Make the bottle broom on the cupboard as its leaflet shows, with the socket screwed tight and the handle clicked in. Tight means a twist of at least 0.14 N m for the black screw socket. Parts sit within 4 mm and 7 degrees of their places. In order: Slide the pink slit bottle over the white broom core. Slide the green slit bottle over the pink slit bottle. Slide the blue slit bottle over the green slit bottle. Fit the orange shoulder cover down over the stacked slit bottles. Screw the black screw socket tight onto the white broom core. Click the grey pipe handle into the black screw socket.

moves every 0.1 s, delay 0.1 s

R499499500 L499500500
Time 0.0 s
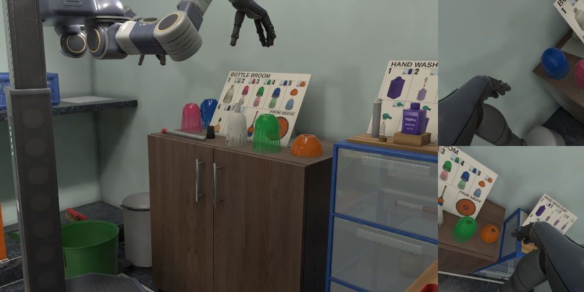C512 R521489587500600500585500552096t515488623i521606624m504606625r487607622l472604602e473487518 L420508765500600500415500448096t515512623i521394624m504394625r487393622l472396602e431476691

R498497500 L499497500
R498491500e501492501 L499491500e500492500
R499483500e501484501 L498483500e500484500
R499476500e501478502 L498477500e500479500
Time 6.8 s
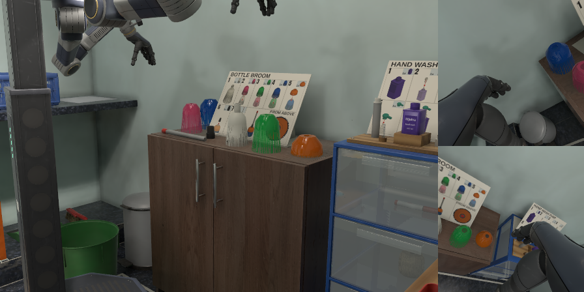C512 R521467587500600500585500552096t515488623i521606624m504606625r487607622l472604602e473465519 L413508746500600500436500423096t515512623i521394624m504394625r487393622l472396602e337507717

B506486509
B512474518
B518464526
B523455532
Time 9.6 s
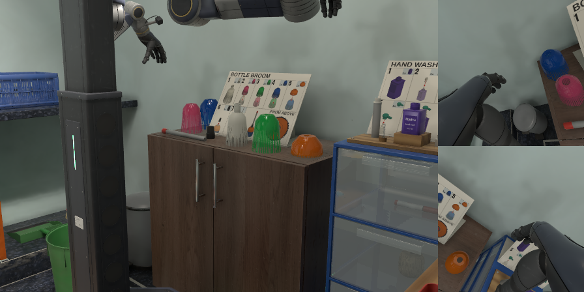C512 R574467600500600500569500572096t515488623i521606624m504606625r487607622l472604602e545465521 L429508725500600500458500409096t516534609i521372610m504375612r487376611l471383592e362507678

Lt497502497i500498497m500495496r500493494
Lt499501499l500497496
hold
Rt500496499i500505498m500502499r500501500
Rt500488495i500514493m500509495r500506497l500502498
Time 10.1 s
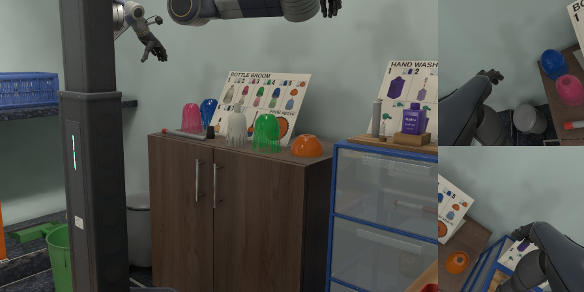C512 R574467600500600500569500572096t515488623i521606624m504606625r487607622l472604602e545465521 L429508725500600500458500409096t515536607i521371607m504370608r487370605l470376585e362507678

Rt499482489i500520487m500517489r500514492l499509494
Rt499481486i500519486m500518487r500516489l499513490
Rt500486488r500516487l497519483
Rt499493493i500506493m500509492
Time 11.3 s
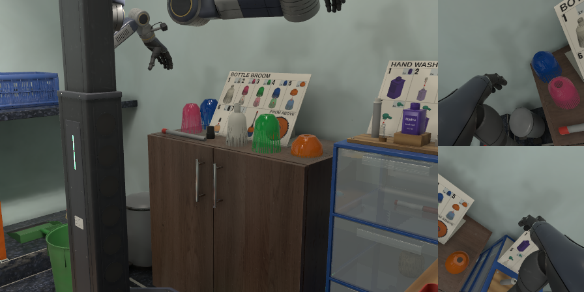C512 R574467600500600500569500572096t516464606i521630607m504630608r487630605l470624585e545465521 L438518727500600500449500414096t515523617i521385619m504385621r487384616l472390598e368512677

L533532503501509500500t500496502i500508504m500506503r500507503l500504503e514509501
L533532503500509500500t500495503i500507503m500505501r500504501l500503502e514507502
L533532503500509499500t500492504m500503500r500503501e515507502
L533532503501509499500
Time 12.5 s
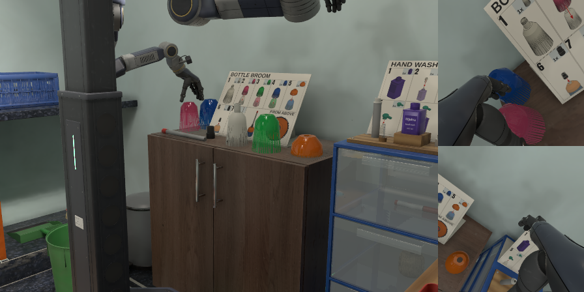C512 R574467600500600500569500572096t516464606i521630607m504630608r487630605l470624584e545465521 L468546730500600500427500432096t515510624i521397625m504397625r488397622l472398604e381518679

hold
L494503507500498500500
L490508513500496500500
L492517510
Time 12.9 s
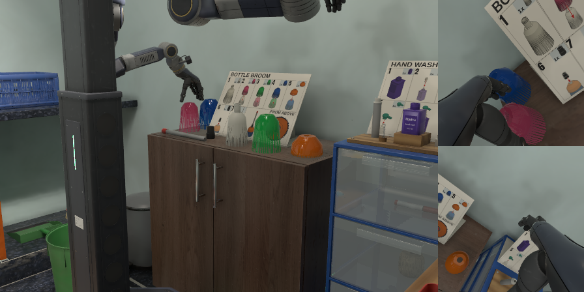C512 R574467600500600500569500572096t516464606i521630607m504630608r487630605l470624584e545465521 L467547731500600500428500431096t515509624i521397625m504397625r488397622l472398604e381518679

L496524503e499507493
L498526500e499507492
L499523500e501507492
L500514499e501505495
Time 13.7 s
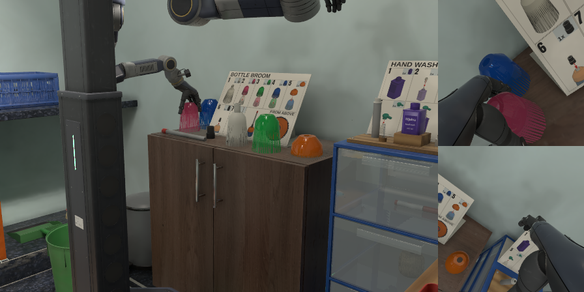C512 R574467600500600500569500572096t516464606i521630607m504630608r487630605l470624584e545465521 L465560734500600500430500429096t515509624i521397625m504397625r488397622l472398604e381521675

L499470500
L499469505
L499479510
L498499511
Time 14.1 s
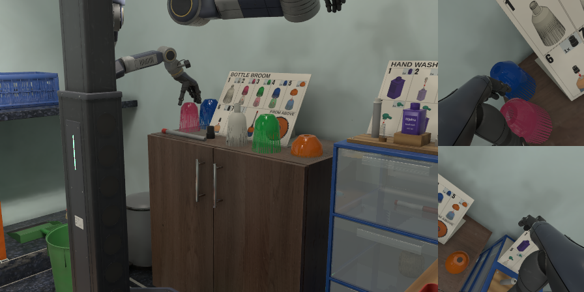C512 R574467600500600500569500572096t516464606i521630607m504630608r487630605l470624584e545465521 L465549736500600500430500429096t515509624i521397625m504397625r488397622l472398604e381517680

L498519509
L499528504e501507493
L499526501501500499500e500507493
L499515499
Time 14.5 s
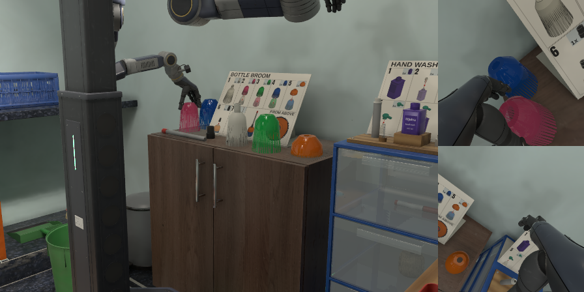C512 R574467600500600500569500572096t516464606i521630607m504630608r487630605l470624584e545465521 L465558738500600500429500429096t515509624i521397625m504397625r488397622l472398604e381519678

L499504499
hold
L499500499
Lt500495500i500503500m500505500r500504500l500503502
Lt500494500i500504500m500506500r500505500
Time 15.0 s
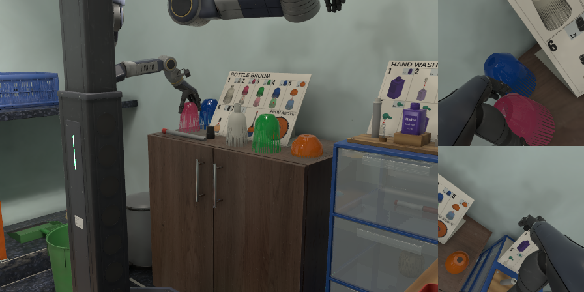C512 R574467600500600500569500572096t516464606i521630607m504630608r487630605l470624584e545465521 L465560738501600500430501429095t515508624i521398626m504398625r488398622l472399604e381520677

Lt500494500i500505500m500506500l500503502
Lt500495500i500504500m500506500r500505500l501502501
Lt499494500i500505500m500506500r500505500l501503501
Lt499494500i500504500m500506500r500505500l500504502
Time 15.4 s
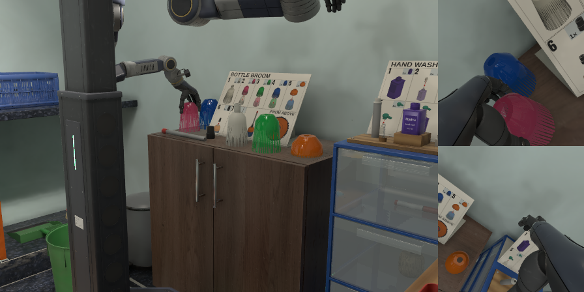C512 R574467600500600500569500572096t516464606i521630607m504630608r487630605l470624584e545465521 L465560738501600500430501429080t515501624i521405626m504406625r488404622l472403606e381520677

Lt500494500i500504500m500505500r500505500l500503501
L499499500t500494500i500504500m500505500r500505500l500503501
Lt500499500i500504500m500500501r500505500l500505502
Lt500495500i500501500m500501500r500504500l500503501
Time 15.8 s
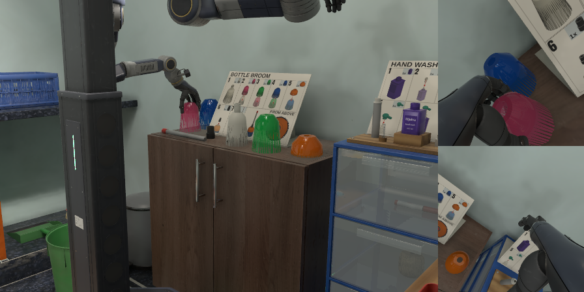C512 R574467600500600500569500572096t516464606i521630607m504630608r487630605l470624584e545465521 L465560738501600500430501429074t515497624i521408625m504409625r488410622l473409609e381520677

Lt500490500i500502500m500502500
Lt501486501i500504501m500504500
Li500506501
Lt500488500i500508500m500506499r500502500l500502500
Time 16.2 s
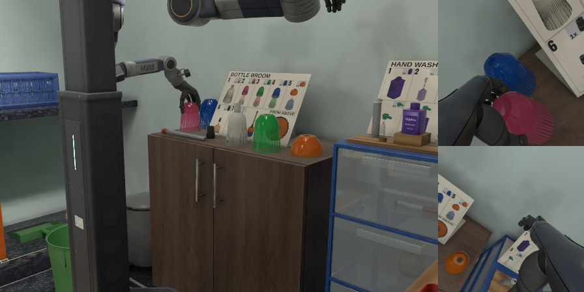C512 R574467600500600500569500572096t516464606i521630607m504630608r487630605l470624584e545465521 L465560738501600500430501429072t515494624i521408626m504408625r488413622l473411609e381520677

Lm500507499
Li500508500
Li500506501m500505500
hold
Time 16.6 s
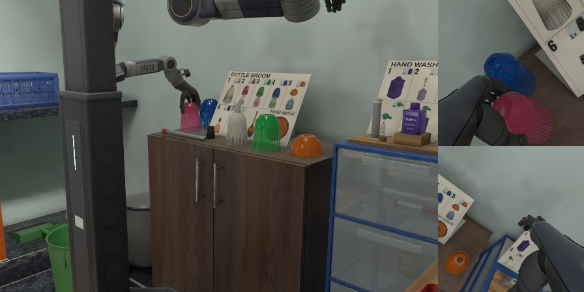C512 R574467600500600500569500572096t516464606i521630607m504630608r487630605l470624584e545465521 L465560738501600500430501429069t515494624i521410625m504410625r488415622l473413609e381520677

L499497499
L500484498
L502470494
L508465482500502500500t500489500i500507500m500505500r500501500
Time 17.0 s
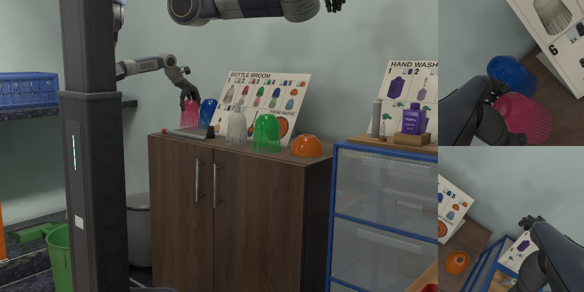C512 R574467600500600500569500572096t516464606i521630607m504630608r487630605l470624584e545465521 L466553737501600500430501429068t515493624i521410626m504410625r488415622l473413609e381519679

L514467469500505500500
L517471461500506501500e504494508
L519474459500505501500e506493509
L519476458499505500500e510495509
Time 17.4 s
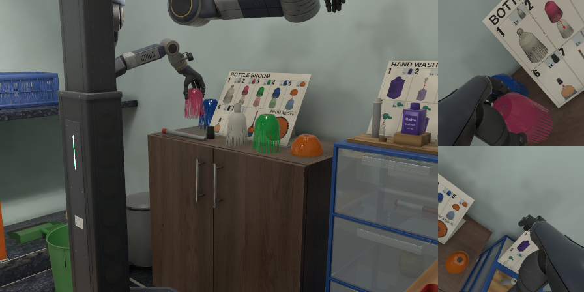C512 R574467600500600500569500572096t516464606i521630607m504630608r487630605l470624584e545465521 L473540722500600501425501434066t515492625i521411626m504411625r488415622l473413609e383516682

L519476458499506500500e513495509
L519476459500506500500e516493511
L519476458500506500500e519492513
L519477458499506500500e523491514
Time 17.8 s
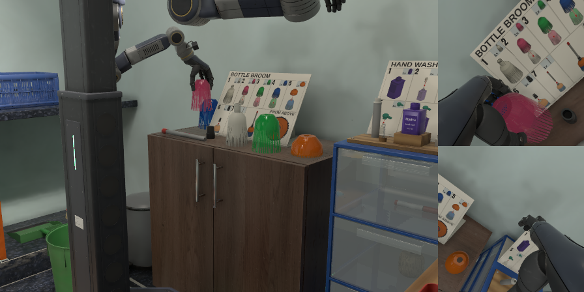C512 R574467600500600500569500572096t516464606i521630607m504630608r487630605l470624584e545465521 L481530704500600501419501441066t515492625i521411626m504411625r488415622l473413609e389514686

L519476458499505500500t501489500i500506500m500505500r500501500l500501500e527488514
L519476458500505500500e530486514
L519476458500506500500
L521477459500506500500
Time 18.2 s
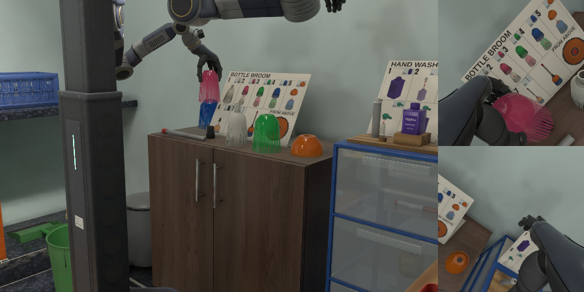C512 R574467600500600500569500572096t516464606i521630607m504630608r487630605l470624584e545465521 L489521688500600501415500447065t515492625i521412626m504412625r488416622l473414609e399509691

L524479460500506500500
L529485462499506500500e543484503
L534491465499507500500e542485499
L538497469500507499500e541487495
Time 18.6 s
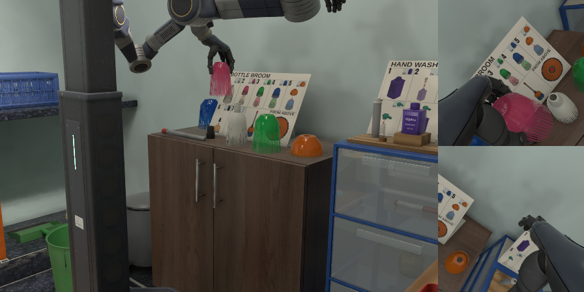C512 R574467599500600500569500572096t516464606i521630607m504630608r487630605l470624584e545464521 L503513669500600500410500456065t515491625i521412626m504412625r488416622l473414609e422501693

L538501474500506499500
L526510483500504499500
L512517492500502499500
L502513497
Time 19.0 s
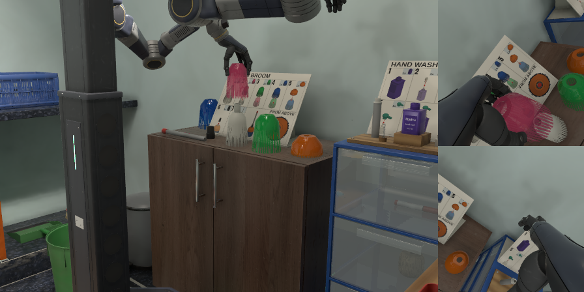C512 R574467599500600500569500572096t516464606i521630607m504630608r487630605l470624584e545465521 L516517661500600500407500462065t515491625i521412626m504412625r488416622l473414609e432500690

L499504500
hold
hold
L496513498
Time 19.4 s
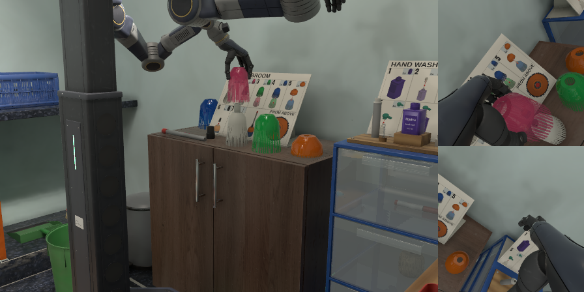C512 R574467600500600500569500572096t516464606i521630607m504630608r487630605l470624584e545465521 L516518661500600500407501462064t515491625i521412626m504412625r488416622l473414609e431501690

L494528496501500500500
L495536497e486517495
L496539499
L497541500
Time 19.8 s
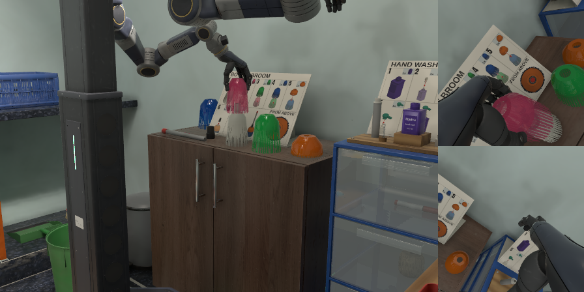C512 R574467599500600500569500572096t516464606i521630607m504630608r487630605l470624584e545465521 L515531660500600501407501462064t515491625i521412626m504412625r488416622l473414609e427506688

L498541500
L499536500
L499529500e492509494
L499517500
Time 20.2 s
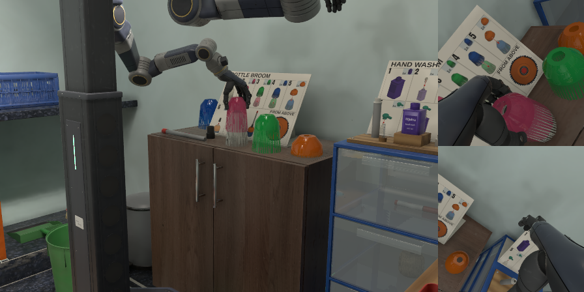C512 R574467599500600500569500572096t516464606i521630607m504630608r487630605l470624584e545465521 L514549660500600501407500462064t515491625i521412626m504412625r488416622l473414609e420516683

hold
hold
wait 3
L498499501
hold
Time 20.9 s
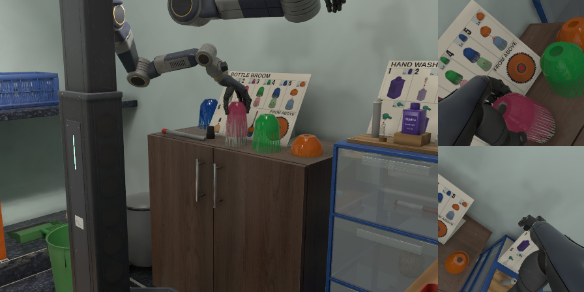C512 R574467599500600500569500572096t516464606i521630607m504630608r487630605l470624584e545465521 L514550660500600501407501462064t515491625i521412626m504412625r488416622l473414609e420516683

hold
hold
Lt500495500i500503500m500502500
Lt501500500i500501500m500501500
Lt500502500i500498500m500498500r500498500l500498500
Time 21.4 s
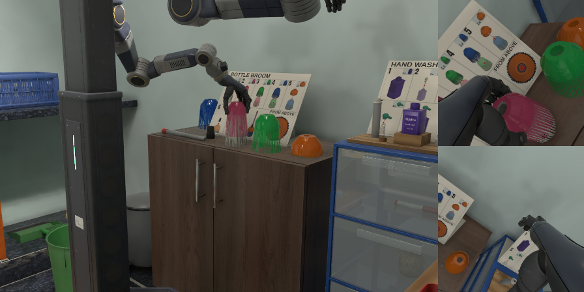C512 R574467599500600500569500572096t516464606i521630607m504630608r487630605l470624584e545465521 L514550660500600501407501462066t515493625i521411626m504412626r488416622l473414609e420516683

Lt500503500i500497500m500497500r500497500l501500501
Lt500503500i500496500m500496500r500495500l500496500
Lm500497500
Lt500503500i500499500r500495500l500495498
Lr500495500l500494498
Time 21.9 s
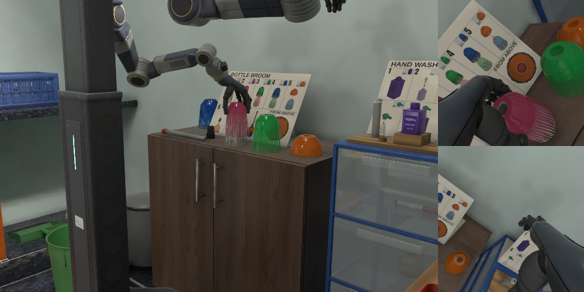C512 R574467599500600500569500572096t516464606i521630607m504630608r487630605l470624584e545465521 L514550660500600501407501462073t515496625i521407626m504408626r488411622l473411609e420516683

Lt500502500
Lt500502500
hold
hold
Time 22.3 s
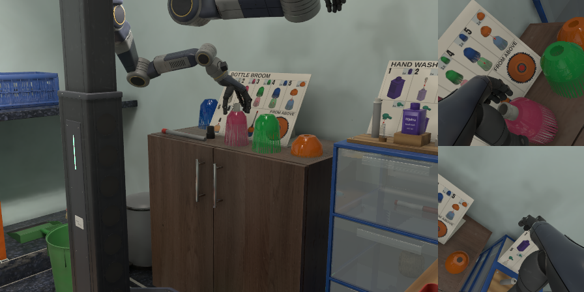C512 R574467599500600500569500572096t516464606i521630607m504630608r487630605l470624584e545465521 L514550660500600501407501462077t515499625i521407626m504407626r488407622l473406607e420516683

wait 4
R493512506500498500500t500507507i500492507m500491507r500492507l502492509 Lt500510499i500491500m500490500r500490500l499493496
R487526512500497500500t500512510i500488510m500488510r500488510l502489511 L499496500l499492496
R483536517500496500500i500488510m500488510r500488510l502489511 L499483500i500492499
R481540518500495500500t500508506i500487509m500488509r500487509l501489509e499525502 L497468501
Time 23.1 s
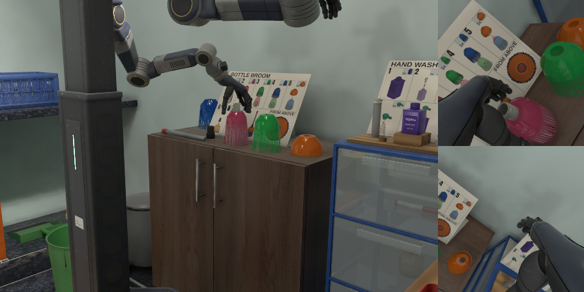C512 R571474603500600500567500574096t515472613i521621615m504621616r487622612l471616594e545472522 L514549660500600501407501462094t515508624i521399626m504398626r488398622l472401605e421515684

R480541519500494499500t500505503i500487508m500487507r500487508l500490507e498525502 L489460505500499500500i500499500
R480541519500495499500t500504502i500493504m500494503r500493504l500496503e498526504 L479460511500498501500
R479542519500495500500t500504502i500494503m500494503r500495502l500497502e498527507 L467470519500496501500
R480542519500495500500t500505503e497526507 L459482525500495500500
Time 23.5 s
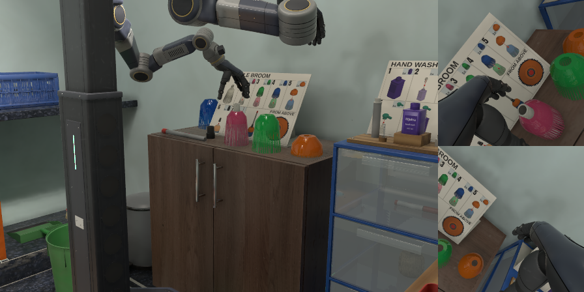C512 R563493611500600500561500580096t516479618i521609623m504609624r487609621l472607601e544483523 L509533663500600501408501460096t515509624i521397625m504397626r488397622l472400604e418510688

R480541520501495500500t500507504r500498501e496524508 L455489528499494500500
R480541519501494500500t500501500i500497501m500499500 L454490528499494501500
R480542518500494500500t500512503i500491503m500495501 L454490527500494501500e456502498
R481542519500495500500t500503502i500500501m500500499 L454489527500494500500e456501495
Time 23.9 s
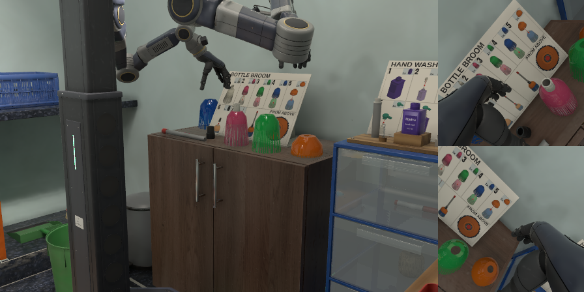C512 R556510619500600500555500584096t515485621i521606624m504606625r487607621l472605602e542491525 L492528674500600501412500453096t515509624i521397625m504397626r488397622l472400604e404512689

R481542519501495500500t500507502i500498500m500498500 L454489527500494500500e457501492
R481542519501495499500t500496499i500504498m500502499 L456490527500494501500e461501489
R481542519500495499500t500498500m500502500 L462491523499495501500e467500489
R482541518500495500500m500502500 L470493517499496501500
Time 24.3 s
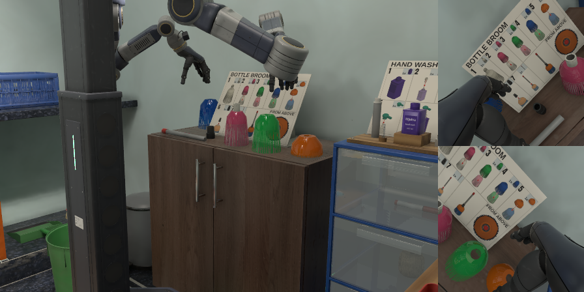C512 R547531629500600500547500588096t515489623i521600626m504605625r487607622l472605602e538504531 L470523687500600501417500445096t515509624i521397625m504397626r488397622l472400604e381513684

R485535515500495500500 L483496510
R488527511500496500500 L494498503
R493515505
R497504501
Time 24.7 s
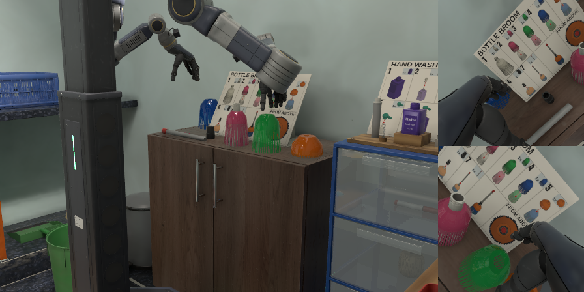C512 R541545635500600499541501591096t515488623i521601626m504607625r487607622l472605602e536510534 L464522691499600500418500443096t515509624i521397625m504397626r488397622l472400604e377513682

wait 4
R500499499 L500500499
hold
L500500499
R499499499
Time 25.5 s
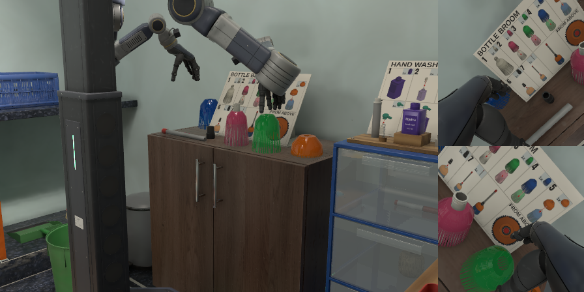C512 R541545635500600500541500591096t515488623i521601626m504607625r487607622l472605602e536510534 L465522691499600500418499443096t515509624i521397625m504397626r488397622l472400604e378513683

hold
R499501499
R499508499
R500516499501500499500e495505496
R500521498
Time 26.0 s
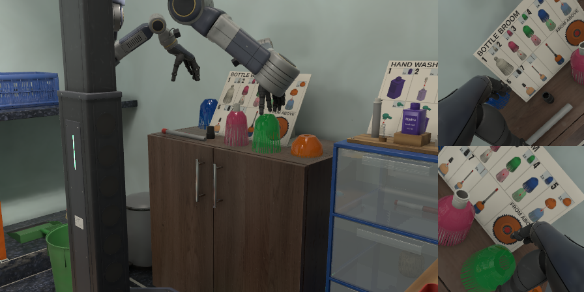C512 R541549635500600500541500591096t515488623i521601626m504607625r487607622l472605602e534511533 L465522691499600500418499443096t515509624i521397625m504397626r488397622l472400604e378513683

R500523498
R499521500
R499518500
R499511499
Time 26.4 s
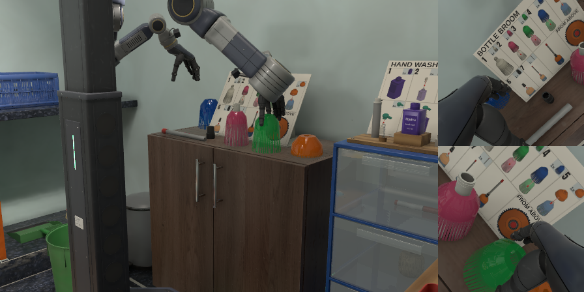C512 R541558635500600500541499591096t515488623i521601626m504607625r487607622l472605602e531515532 L465522691499600500418499443096t515509624i521397625m504397626r488397622l472400604e378513683

hold
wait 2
Rt500504501i500498500m500495500r500495500l500497502
Ri500498500
Ri500499499m500494500r500495500
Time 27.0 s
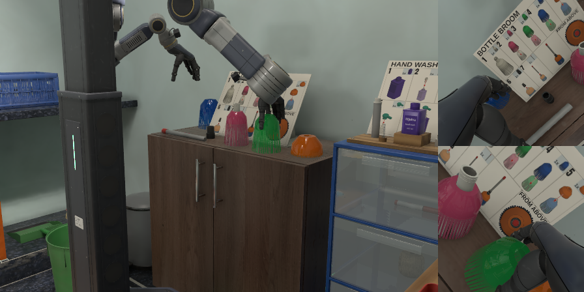C512 R541559635501600500541499591096t515490624i521598627m504604625r488604622l472603603e530515532 L465522691499600500418499443096t515509624i521397625m504397626r488397622l472400604e378513683

Rt499502500i500507498m500494500r500495500l500497502
Rm500494500r500495500l500496502
Rm500494500r500495500
Rm500494500r500495500l500498501
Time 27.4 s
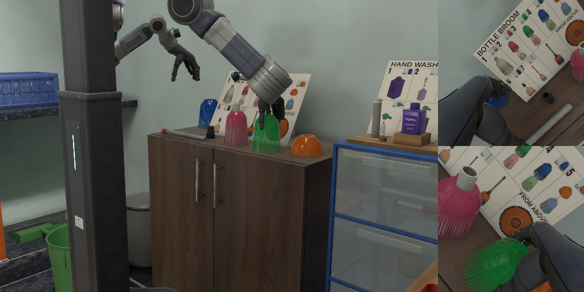C512 R541559635501600500541499591092t515492624i521602626m504597625r488598622l472599605e530515532 L465522691499600500418499443096t515509624i521397625m504397626r488397622l472400604e378513683

Rm500495500r500495500l500499501
Rm500495500r500495500l500499501
Rm500499501r500495500l500497501
Rt500508501i500499500r500501500l500497501
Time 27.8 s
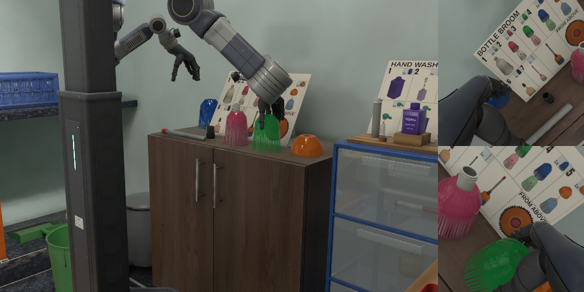C512 R541559635501600500541499591090t515492624i521603625m504592625r488592622l472597606e530515532 L465522691499600500418499443096t515509624i521397625m504397626r488397622l472400604e378513683

Rt500513502i500497501m500499500r500502500
Rt501515502i500496501m500496499
Rt500511502m500494500
Ri500497501m500492500
